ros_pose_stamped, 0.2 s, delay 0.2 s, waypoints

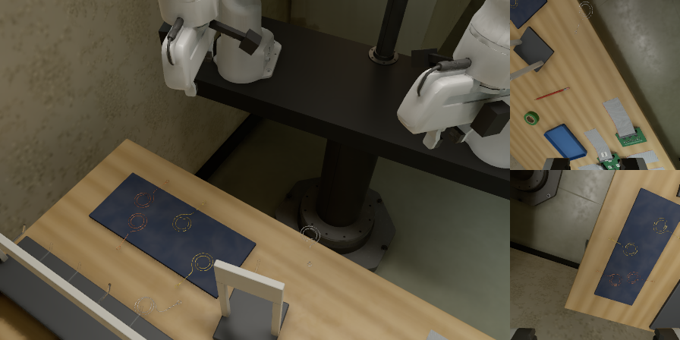R 494 -216 331, 3 5 -100, 97 23 4, 80. L 513 190 374, 20 -11 -97, -74 63 -22, 34. Camera 1012 138 851, -55 -27 -79, -43 90 -1
right_pose: {position: {x: 0.4935, y: -0.2162, z: 0.3309}, orientation: {x: -0.621, y: -0.784, z: -0.028, w: 0.003}}
right_gripper: {position: 0.0800}
left_pose: {position: {x: 0.5128, y: 0.1899, z: 0.3743}, orientation: {x: -0.418, y: 0.901, z: -0.091, w: 0.069}}
left_gripper: {position: 0.0335}

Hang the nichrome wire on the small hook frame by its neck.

right_pose: {position: {x: 0.4935, y: -0.2164, z: 0.3309}, orientation: {x: -0.621, y: -0.783, z: -0.028, w: 0.003}}
left_pose: {position: {x: 0.5257, y: 0.1628, z: 0.3443}, orientation: {x: -0.179, y: 0.964, z: -0.112, w: 0.159}}
left_gripper: {position: 0.0123}
